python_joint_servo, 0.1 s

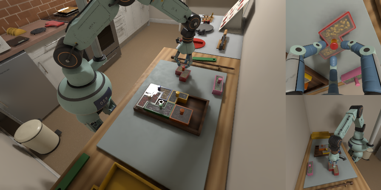R joints -40 46 76 -4 55 20, 461 389 97, 0 -1 -100, 93 37 0, 37, tips 0 -26 147, 23 13 147, -23 13 146. Torso joints 315. Base. Camera 611 -338 609, -38 56 -74, 88 47 -10
arm.servo_j([-0.698, 0.798, 1.332, -0.069, 0.956, 0.353])
arm.gripper.move(0.037)
arm.move_thumb(0.000, -0.026, 0.147)
arm.move_index(0.023, 0.013, 0.147)
arm.move_middle(-0.023, 0.013, 0.146)
torso.move(0.315)
base.move(0.000, 0.000, 0.000)

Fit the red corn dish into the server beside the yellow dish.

arm.servo_j([-0.697, 0.803, 1.335, -0.069, 0.946, 0.352])
arm.gripper.move(0.034)
arm.move_thumb(0.000, -0.023, 0.147)
arm.move_index(0.020, 0.012, 0.147)
arm.move_middle(-0.021, 0.012, 0.147)
